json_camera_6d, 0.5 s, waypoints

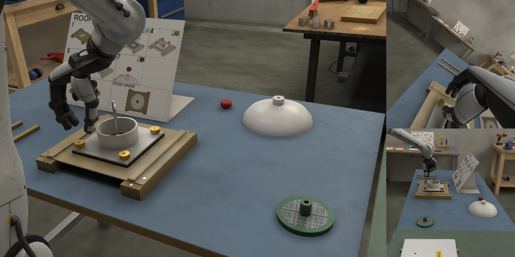R -268 -13 931, 0 87 49, -87 -24 44, 34, tips 21 39 176, 33 94 178, 9 94 178, -14 57 94, -30 55 85. Base. Camera 526, -4 -88 -47
{"arm": {"position": [-0.268, -0.013, 0.931], "rotation": [-0.500, 0.427, -0.754, -0.866, -0.242, 0.438], "gripper": 0.034, "thumb": [0.021, 0.039, 0.176], "index": [0.033, 0.094, 0.178], "middle": [0.009, 0.094, 0.178], "ring": [-0.014, 0.057, 0.094], "little": [-0.030, 0.055, 0.085]}, "base": [0.000, 0.000, 0.000]}

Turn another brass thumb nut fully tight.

{"arm": {"position": [-0.272, 0.027, 0.949], "rotation": [-0.436, 0.444, -0.783, -0.900, -0.215, 0.380], "gripper": 0.035, "thumb": [0.021, 0.039, 0.176], "index": [0.033, 0.094, 0.178], "middle": [0.009, 0.094, 0.178], "ring": [-0.014, 0.057, 0.094], "little": [-0.030, 0.055, 0.084]}, "base": [0.000, 0.000, 0.000]}
